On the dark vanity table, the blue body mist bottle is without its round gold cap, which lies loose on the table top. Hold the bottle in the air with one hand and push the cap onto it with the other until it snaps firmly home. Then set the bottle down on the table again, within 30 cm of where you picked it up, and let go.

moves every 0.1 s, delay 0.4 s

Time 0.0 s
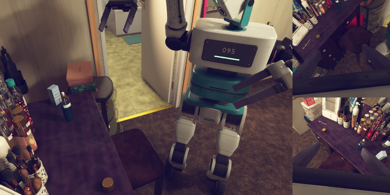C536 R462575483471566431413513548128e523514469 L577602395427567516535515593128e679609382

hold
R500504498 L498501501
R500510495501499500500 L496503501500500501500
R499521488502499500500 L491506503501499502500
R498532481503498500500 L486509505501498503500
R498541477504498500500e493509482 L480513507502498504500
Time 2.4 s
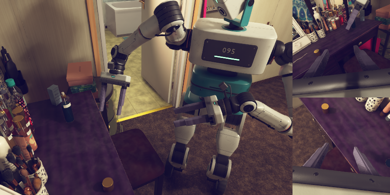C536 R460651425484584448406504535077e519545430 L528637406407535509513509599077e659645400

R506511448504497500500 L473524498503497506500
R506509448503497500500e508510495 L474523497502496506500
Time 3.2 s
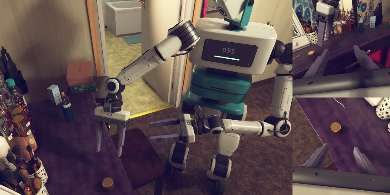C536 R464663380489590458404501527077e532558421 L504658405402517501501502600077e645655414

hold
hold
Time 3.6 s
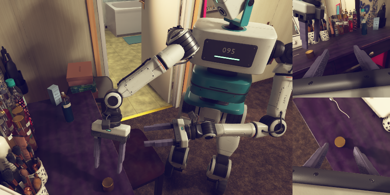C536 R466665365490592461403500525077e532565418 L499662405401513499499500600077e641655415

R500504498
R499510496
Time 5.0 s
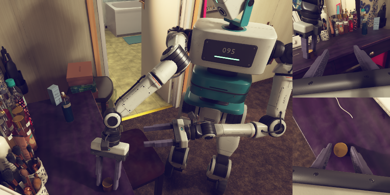C536 R465680358490592461403500524045e526578416 L499663405401513499499500600077e640655415

hold
hold
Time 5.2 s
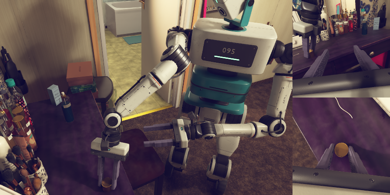C536 R465680358490592461403500525042e526578416 L499663405401513499499500600077e640655415

hold
hold
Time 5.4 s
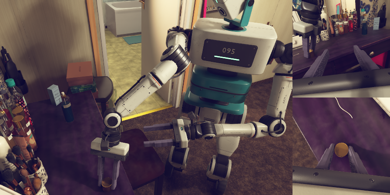C536 R465680358490592461403500525042e526578416 L499663405401513499499500600077e640655415

hold
R500495500
R500488501
R500481504
R501478509500499500500
R503478519500496500500 L497500500
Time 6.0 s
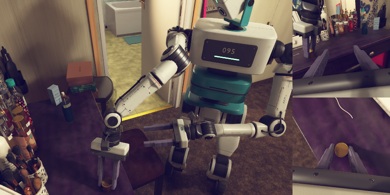C536 R465680358490592461403500525042e526578416 L499663405401513499499500600077e640655415

R504481529500494500500e504472506 L492501500
R504487539500493500500 L485502500
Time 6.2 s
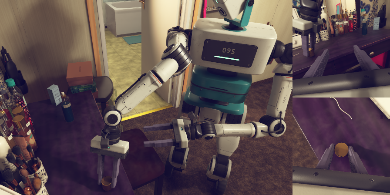C536 R465676359490592461403500525042e527575417 L499663405401513499499500600077e640655415

R505492545501492500500 L479503499
R507496547501491499500 L472503499
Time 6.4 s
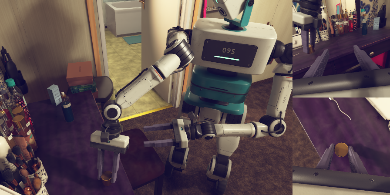C536 R465671363491591461403500522042e529570417 L498663405401513499499500600077e640655415

R509497547501491499500 L468504499
R512498546500492500500e498484507 L469504500
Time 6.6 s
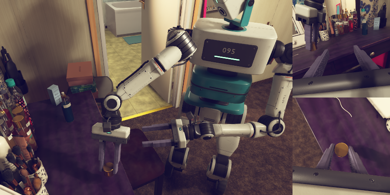C536 R466668369492591460402499519042e530566418 L496663405401513499499500600077e639655415

R516498542500492500500 L474504499500500500500
R519499533 L480503499
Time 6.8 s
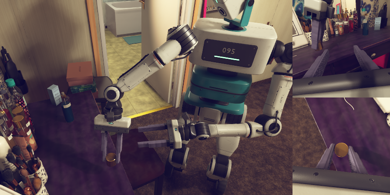C536 R468667379494591460401499512042e530561420 L491664405401513499499500600077e634654414

R526502526502495497500e505488505 L485505495
R535504524e500485507 L485506490
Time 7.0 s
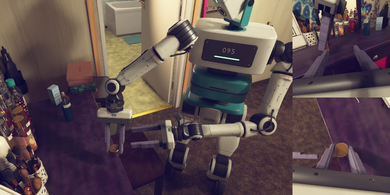C536 R470666389497591459400500506042e530558421 L484664405401513499499500600077e627651413

R500500500500500500500 L500500500500500500500
hold
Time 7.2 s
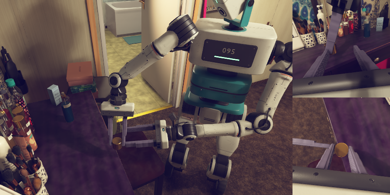C536 R470664397493590457400495505041e531554423 L479664407401511500500501600074e620647412

L495498503501502499496
hold
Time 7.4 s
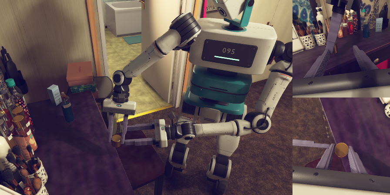C536 R471664398490590457401493507041e532553423 L479664407401510499499502600074e621649413

hold
R500503503501498498500 L503501500501500499504
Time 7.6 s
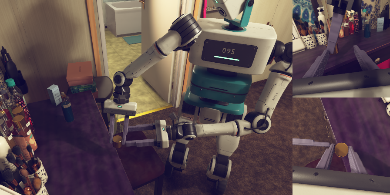C536 R470665398489589457401492508042e533553423 L480664408400509498498503600077e621649414

R500506508501497497500 L505501499501500498500
R504507511502496496500 L504502496501500498500
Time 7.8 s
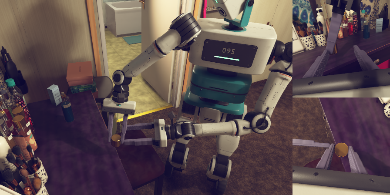C536 R470664398489590457401492507042e532553423 L478664408400510499499502600073e620648413

R512505511502496495500 L503503494501500498500
R519501508502496496500 L502503493501500498500
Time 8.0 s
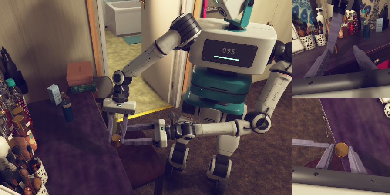C536 R470664398490590457401492507042e532553423 L479664408400510499499502600073e620648413

R523498504502497497500 L501503493
R521498501e510491504 L500502495501500499500
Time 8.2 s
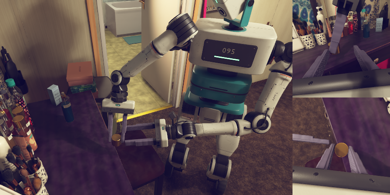C536 R471666401495591458400496503042e529554423 L480664407401512499499501600077e621649413

R514499500e505490505
R506499501
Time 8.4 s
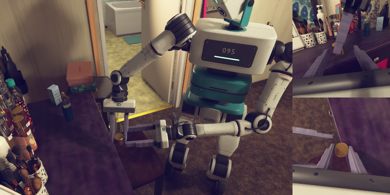C536 R475666403499591459400499500042e529553423 L480665405401513499499500600077e621648412

R502499500
hold
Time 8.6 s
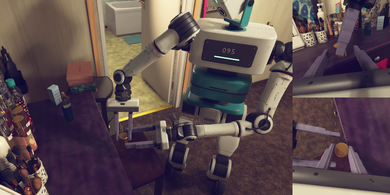C536 R479666403501592460400500499042e531553423 L480665404401514499499500600077e621647411

hold
L495501501
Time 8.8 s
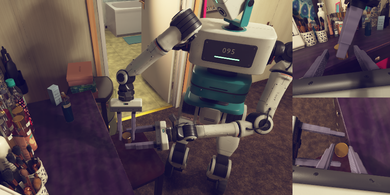C536 R481666403501592460400500499042e533550424 L480665404401514499499500600077e621647411

L490502500500500500460
L488501500500500500460
L489501499500500500460
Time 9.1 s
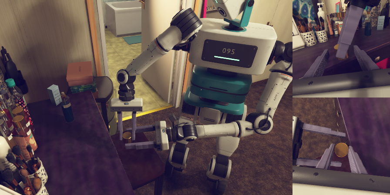C536 R481665403501592460400500499042e533550424 L480665404401514499499500600077e621647411

L493501499500500500460
L498500500500500500460
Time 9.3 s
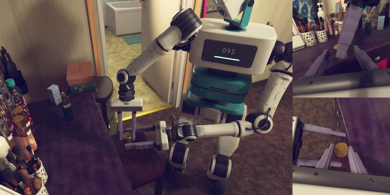C536 R481665403501592460400500499042e533550424 L479666404401514499499500600077e620647411

L500500500500500500490
L500500500500500500490
